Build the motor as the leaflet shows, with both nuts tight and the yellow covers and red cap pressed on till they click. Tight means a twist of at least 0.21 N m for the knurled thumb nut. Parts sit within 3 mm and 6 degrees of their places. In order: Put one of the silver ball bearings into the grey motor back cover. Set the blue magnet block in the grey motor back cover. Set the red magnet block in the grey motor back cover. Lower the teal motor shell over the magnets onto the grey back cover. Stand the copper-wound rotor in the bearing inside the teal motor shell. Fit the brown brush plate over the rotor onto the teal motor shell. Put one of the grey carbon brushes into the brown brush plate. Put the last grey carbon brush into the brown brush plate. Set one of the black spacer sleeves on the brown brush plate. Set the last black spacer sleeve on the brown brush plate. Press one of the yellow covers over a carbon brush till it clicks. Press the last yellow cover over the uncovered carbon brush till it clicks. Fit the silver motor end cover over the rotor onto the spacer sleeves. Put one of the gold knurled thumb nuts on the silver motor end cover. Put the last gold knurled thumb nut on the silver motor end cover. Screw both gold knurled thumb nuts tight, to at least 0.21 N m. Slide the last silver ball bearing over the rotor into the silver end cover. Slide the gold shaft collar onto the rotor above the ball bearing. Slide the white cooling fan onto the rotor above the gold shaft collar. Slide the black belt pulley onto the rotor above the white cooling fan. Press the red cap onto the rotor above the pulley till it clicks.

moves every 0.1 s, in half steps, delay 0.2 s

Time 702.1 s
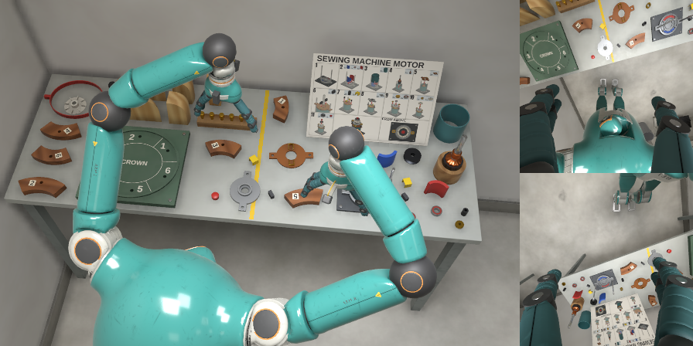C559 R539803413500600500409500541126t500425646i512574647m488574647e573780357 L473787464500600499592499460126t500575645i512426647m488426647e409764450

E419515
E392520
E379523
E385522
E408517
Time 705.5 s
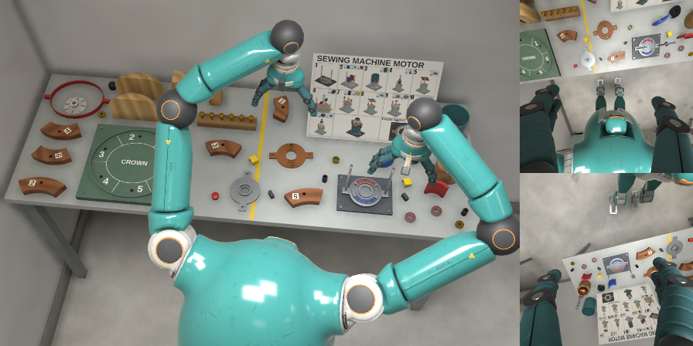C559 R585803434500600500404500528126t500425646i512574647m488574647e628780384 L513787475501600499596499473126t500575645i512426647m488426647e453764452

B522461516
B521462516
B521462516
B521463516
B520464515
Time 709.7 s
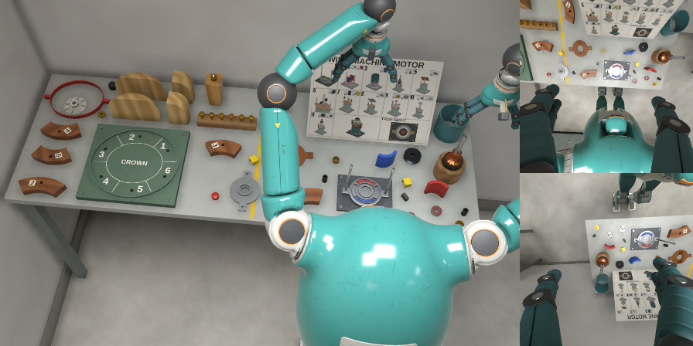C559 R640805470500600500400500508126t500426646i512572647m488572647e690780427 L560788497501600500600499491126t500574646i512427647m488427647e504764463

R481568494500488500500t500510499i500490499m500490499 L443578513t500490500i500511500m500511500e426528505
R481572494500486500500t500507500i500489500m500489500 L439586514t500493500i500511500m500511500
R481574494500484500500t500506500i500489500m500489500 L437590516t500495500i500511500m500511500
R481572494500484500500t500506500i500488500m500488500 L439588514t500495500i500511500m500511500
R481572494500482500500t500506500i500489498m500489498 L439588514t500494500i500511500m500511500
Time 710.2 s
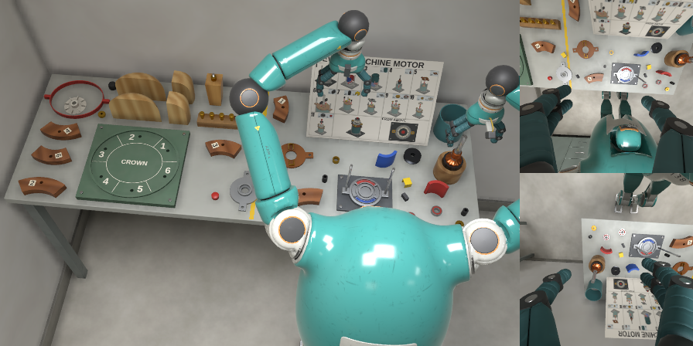C559 R635821468501600500400501498098t500441646i512556647m488556647e693785427 L547807500501600500600499491098t500559646i512444647m488444647e488769464

R481572494500482502500t500507499i500489493m500489493e505516506 L439588514t500492500i500511500m500511500
R481572492500482502500t500508500i500488488m500488488e501514508 L441586513t500492500i500511500m500511500
R481574492500482500500t500509498i500488486m500488486e501518514 L443582513t500491500i500512500m500512500
R481574494500482500500t500509494i500496493m500496493e500520518 L449574513t500491500i500512500m500512500
R481572494500482500500t500509491i500497495m500497495 L463554509t500491500i500512500m500512500
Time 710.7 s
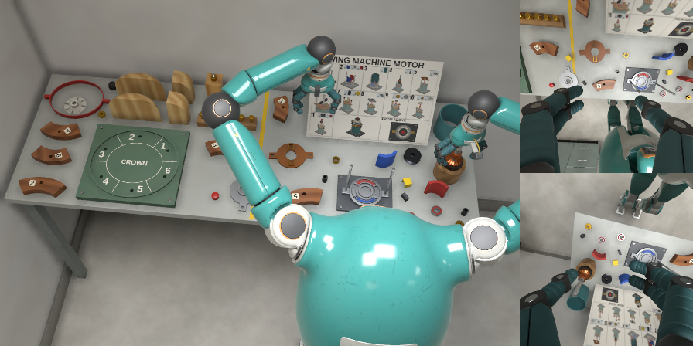C559 R630841466500600500402500481068t500451645i512536638m488536638e694790429 L531831504500600500600500491072t500549646i512461647m488461647e471780463

R481572494500482500500t500510488 L476534506t500491500i500512500m500512500
R481572494500482502500t500511493i500498499m500498499 L488516503t500489500i500506500m500506500
R481574494500482502500t500512499i500493497m500493497 Lt500488500i500505500m500505500
R481574492500482500500t500498501i500499500m500499500 Lt500487500
R481572492500482500500t500499496 Lt500496499i500505499m500505499
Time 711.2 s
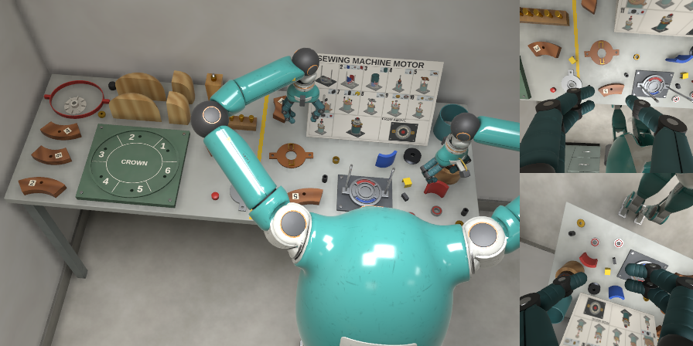C559 R624863464500600500407500463044t500469634i512530631m488530631e693798437 L523842506500600500600500491040t500533646i512476647m488476647e464787461

R481572494500482500500t500503496i500497499m500497499 Lt500487495i500512496m500512496
R483572493502482500500t500500496i500502500m500502500e488532527 Lt500497500i500500499m500500499
R483574493502484500500 Lt500498501i500497501m500497501
R483572493500486500500
R483572493500486500500
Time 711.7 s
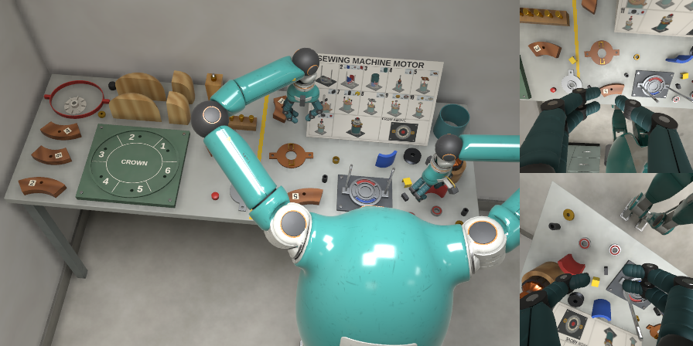C559 R620881462500600500414500449042t500470630i512528630m488528630e691806443 L523842506500600500600500491022t500522644i512483645m488483645e464787461

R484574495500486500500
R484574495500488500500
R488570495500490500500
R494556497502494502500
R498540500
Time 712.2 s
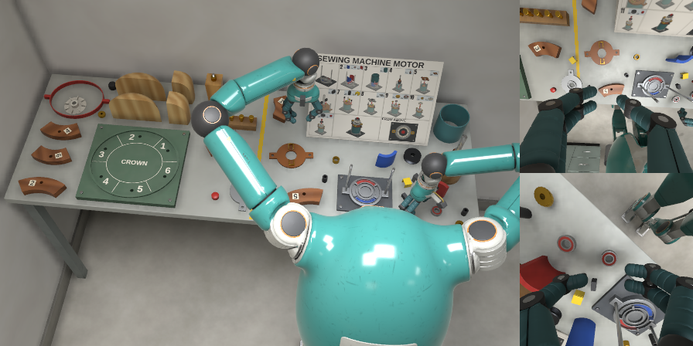C559 R615904461501600499422500438046t500468629i512531630m488531630e685822452 L523842506500600500600500491027t500523646i512479647m488479647e464787461

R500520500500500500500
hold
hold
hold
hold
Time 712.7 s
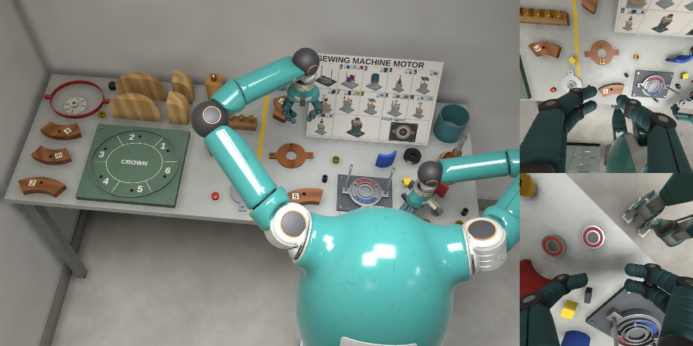C559 R615909461500600500422500437046t500468629i512531630m488531630e684826452 L523842506500600500600500491027t500523646i512479647m488479647e464787461

R500484500500498500500
R502466500500494500500
R506458497500480500500e507462493
R511462491500462500500e509460489
R517478488500452500500
R517500488500448500500
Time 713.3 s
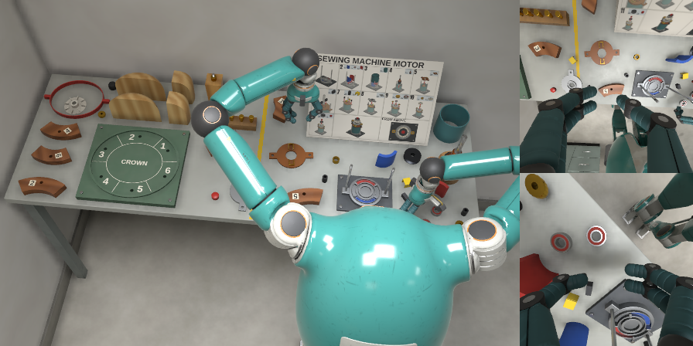C559 R615902460500600500430500429046t500468629i512531630m488531630e686819450 L523842506500600500600500491027t500523646i512479647m488479647e464787461

R515524491500454500500
R509540493500464500500
R506540495500480500500
R502530498500492500500
R500516500
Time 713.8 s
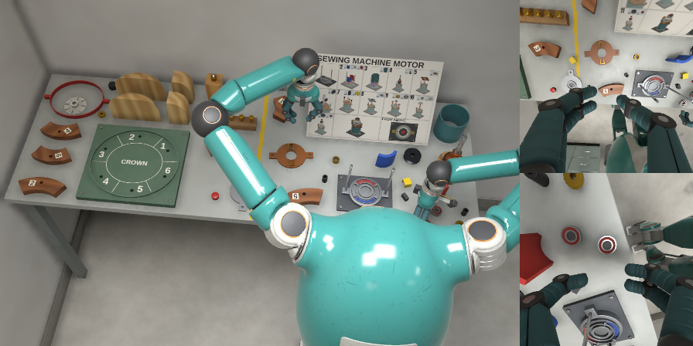C559 R619906457500600500463500407046t500468629i512531630m488531630e688821448 L523842506500600500600500491027t500523646i512479647m488479647e464787461

hold
hold
hold
hold
R500480500500502500500
R502464502500508500500
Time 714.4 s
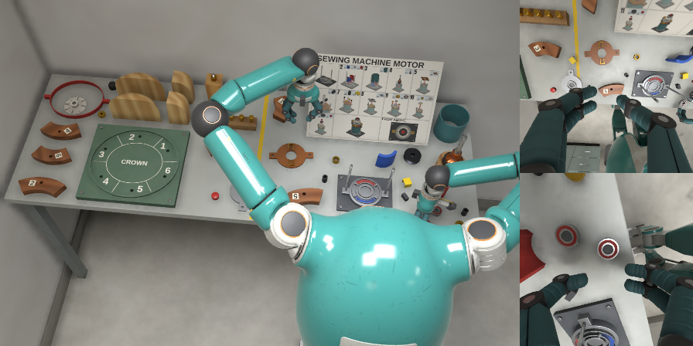C559 R619909457500600500465500406046t500468629i512531630m488531630e688822449 L523842506500600500600500491027t500523646i512479647m488479647e464787461

R513462507500526500500
R523468512500544500500
R529478513500556500500
R529488513500558500500
R527494514500560500500
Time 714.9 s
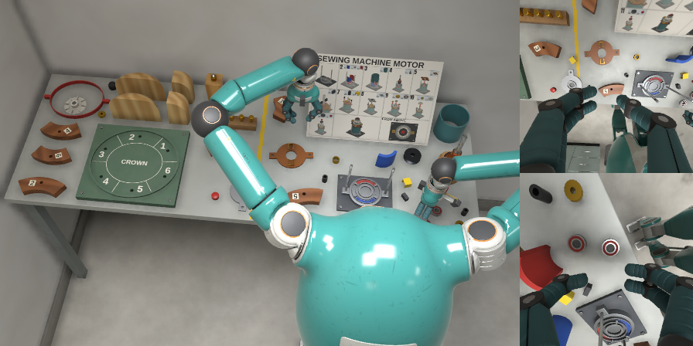C559 R623900460500600500439500421046t500468629i512531630m488531630e692817444 L523842506500600500600500491027t500523646i512479647m488479647e464787461

R528498516500560500500e512490481
R528500516500562500500
R527502514500562500500
R527506514498560500500
R527510514500558500500
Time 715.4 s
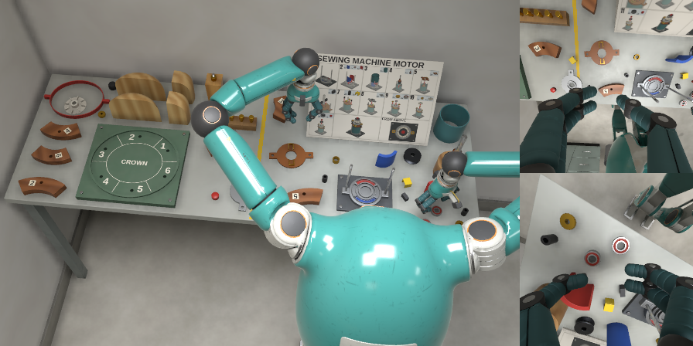C559 R631900463500600500405500468046t500468629i512531630m488531630e696815438 L523842506500600500600500491027t500523646i512479647m488479647e464787461

R527522514500554500500
R523534512500544500500
R515538507500526500500
R504532502
R500518500
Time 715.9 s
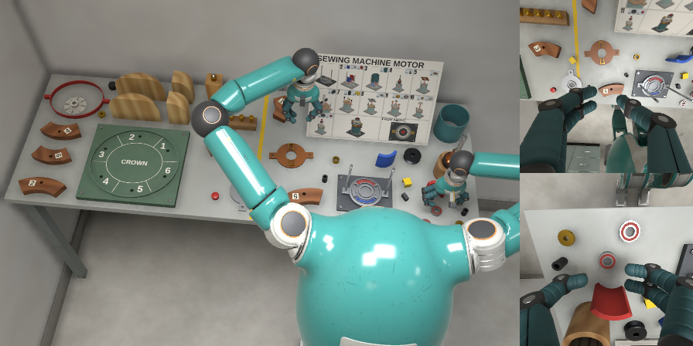C559 R637906466500600500400500509046t500468629i512531630m488531630e698817435 L523842506500600500600500491027t500523646i512479647m488479647e464787461

hold
hold
R500500500500500500500
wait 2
R494510499
R492520497
R494528497e493512511
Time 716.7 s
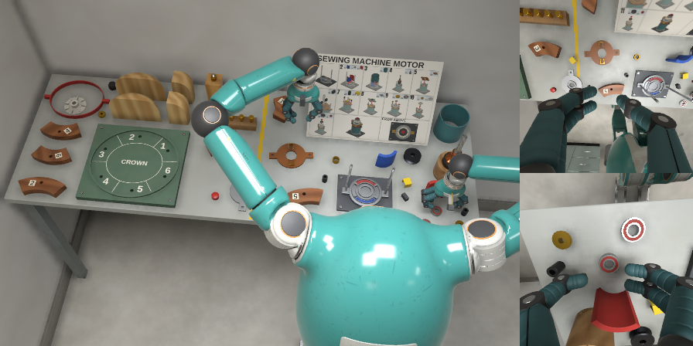C559 R637909466500600500401500511046t500468629i512531630m488531630e698820435 L523842506500600500600500491027t500523646i512479647m488479647e464787461

R498530498
R498528500
R500524500
R500512500
hold
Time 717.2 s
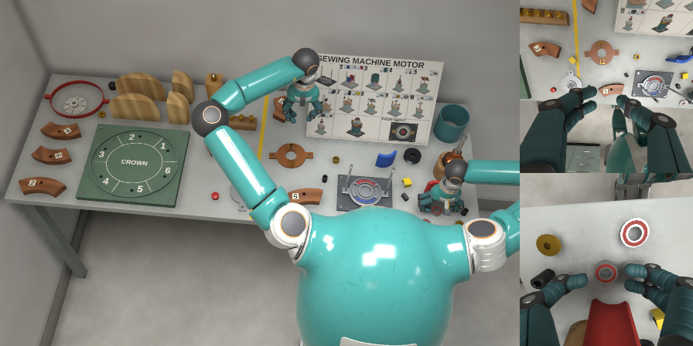C559 R636916466500600500401500511046t500468629i512531630m488531630e696824438 L523842506500600500600500491027t500523646i512479647m488479647e464786461

hold
hold
Rt500503500i500495500m500495500
hold
Rt500507500i500495500m500495500
Ri500495500m500495500
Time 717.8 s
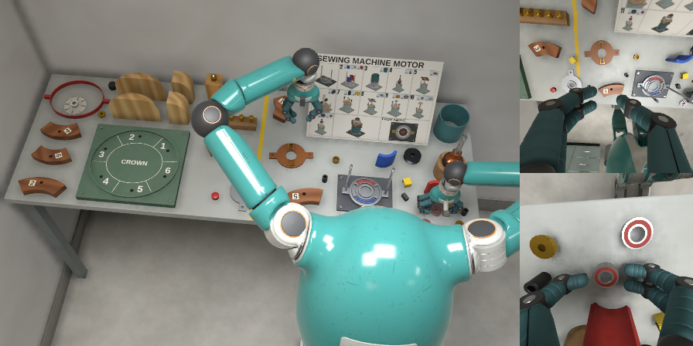C559 R636917466500600500401500511041t500470629i512528630m488528630e696825438 L523842506500600500600500491027t500523646i512479647m488479647e464786461

Ri500495500m500495500
Rt500502500i500495500m500495500
Rt500502500i500495500m500495500
Rt500503500i500495500m500495500
Rt500501500i500495500m500495500
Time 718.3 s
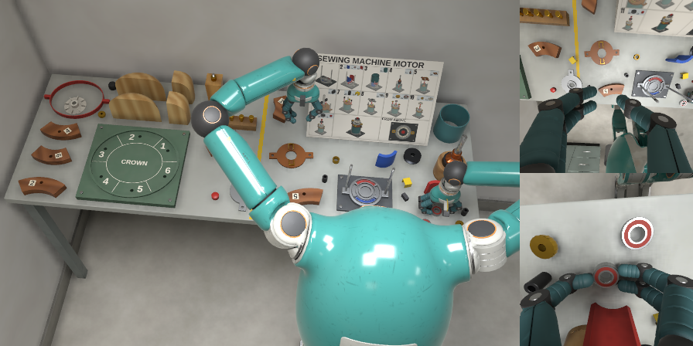C559 R636917466500600500401500511029t500475630i512521630m488521630e696825438 L523842506500600500600500491027t500523646i512479647m488479647e464786461

Rt500500499i500499500m500499500
Rt500503498i500499499m500498499
Rt500505497i500498498m500498498
Rt500505498i500497498m500497498
Rt500506498i500495498m500495498
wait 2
R500494500t500506499
R500486500
R500478500
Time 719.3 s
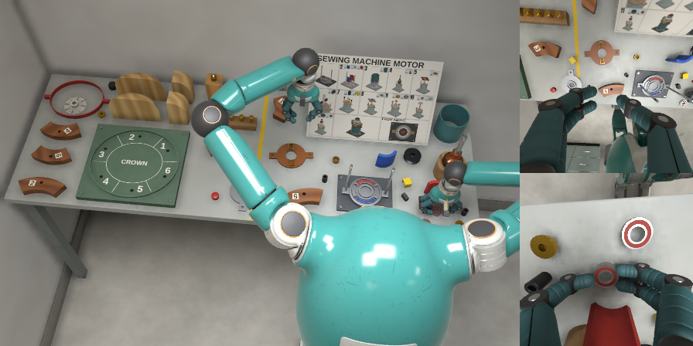C559 R636917466500600500401500511027t500476629i512520631m488520631e696825438 L523842506500600500600500491027t500523646i512479647m488479647e464786461

R500474500
R500464500
R496450498500502500500
R483432491500506500500
R470416483500512500500
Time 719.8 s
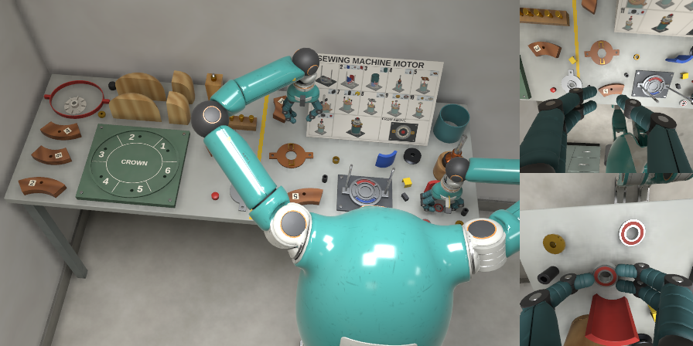C559 R636911466500600500401500511026t500476630i512519631m488519631e697821437 L523842506500600500600500491027t500523646i512479647m488479647e464786461

R454414476500518500500
R439418473500522500500e473462533
R426428477500526500500
R416436481500528500500
R409442492500530500500
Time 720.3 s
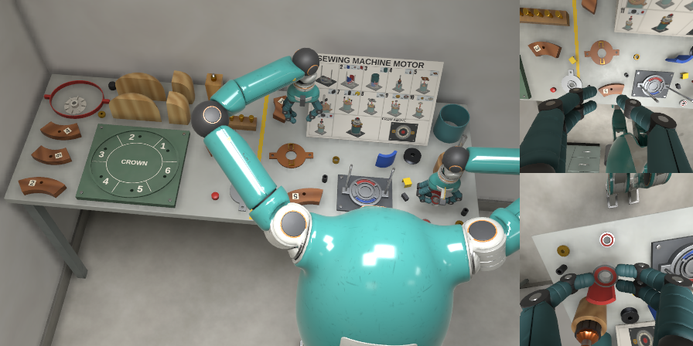C559 R624888460500600501403500526026t500476630i512519631m488519631e692810442 L523842506500600500600500491027t500523646i512479647m488479647e464787461

R404450505498534500500
R404462523498536500500
R405472539500536500500e409482560
R413488556502536502500e414490548
R422506567502534502500
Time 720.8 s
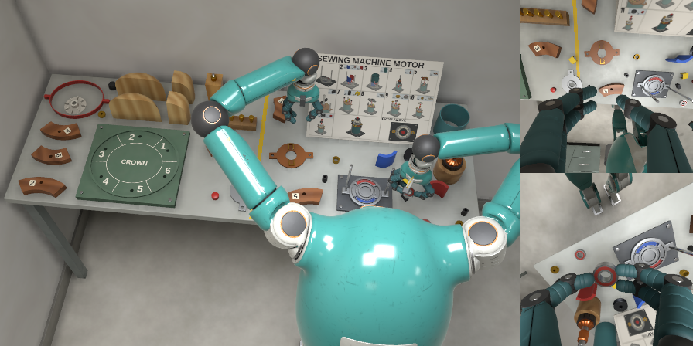C559 R599874462501600500416501554026t500476630i512519631m488519631e670805462 L523842506500600500600500491027t500523646i512479647m488479647e464787461

R436532574500530500500
R452554571500526500500
R472580551502518502500
R487596529502510502500
R497598512e489554507
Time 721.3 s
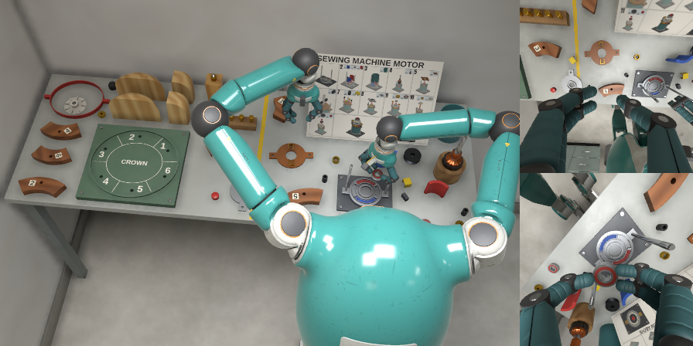C559 R581882480501600500435501576026t500476630i512519631m488519631e653812470 L523842506500600500600500491027t500523646i512479647m488479647e464787461

R500586504e492546503
R502564500e496536500
R502542500e498524500
R502528500
R500518498
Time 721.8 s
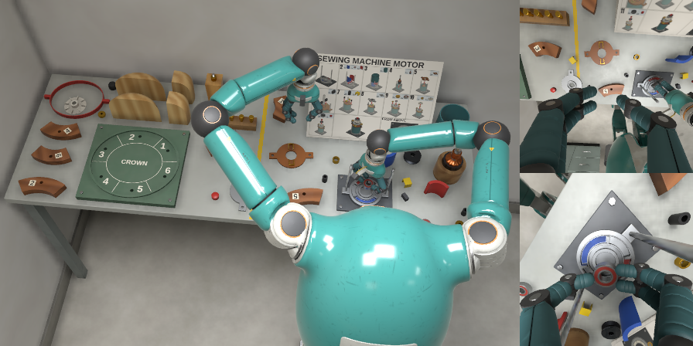C559 R580904483501600500437500577026t500476630i512519631m488519631e650824472 L523842506500600500600500491027t500523646i512479647m488479647e464786461

R500510500
hold
hold
hold
hold
